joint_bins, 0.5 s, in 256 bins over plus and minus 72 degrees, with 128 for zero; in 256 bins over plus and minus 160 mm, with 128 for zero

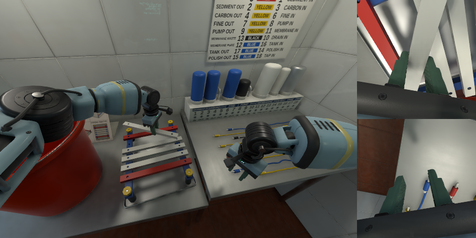R joints 115 53 -107 123 -97 77 -57, 404 -229 149, 0 0 -100, 79 61 0, 36. L joints 120 12 -119 58 112 -71 113, 625 125 161, 0 0 -100, -95 30 0, 25. Torso joints 443. Base. Head 0 40. Camera 178 0 615, 77 0 -64, 0 -100 0

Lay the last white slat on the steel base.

128 128 128 128 128 128 128 84 123 123 125 119 131 131 160 36 128 128 128 128 128 128
